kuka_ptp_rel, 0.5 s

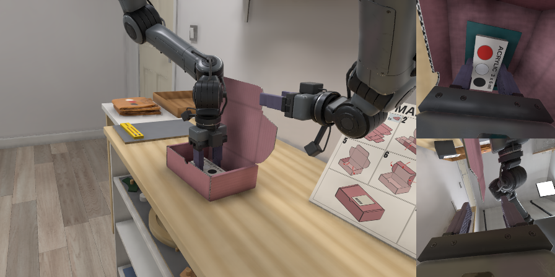R joints 36 50 -78 79 -30 60 19, 381 -137 254, -11 99 -7, -99 -11 0, 60. L joints 25 12 -78 75 -50 -59 38, 289 2 32, 7 1 -100, 99 11 7, 48. Torso joints 638. Base. Camera -92 -693 402, 45 83 -34, 89 -46 6

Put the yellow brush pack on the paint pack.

L: GRIP(61.8)
